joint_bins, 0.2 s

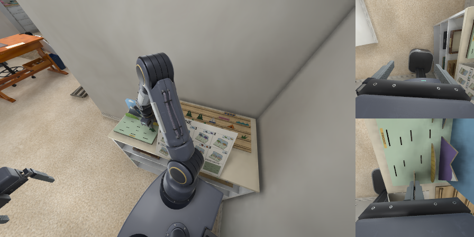R joints 3 33 -26 107 -8 35 150, 413 -361 917, -1 0 -100, 21 -98 0, 2. L joints -30 16 -12 96 -16 76 23, 420 150 1153, 0 0 -100, 0 -100 0, 110. Torso joints 581. Base. Head -58 52. Camera 13 -65 1588, 33 -52 -79, -85 -53 0

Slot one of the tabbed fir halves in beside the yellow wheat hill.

128 129 128 128 128 127 128 0 128 128 128 128 128 128 128 255 128 128 128 128 128 128
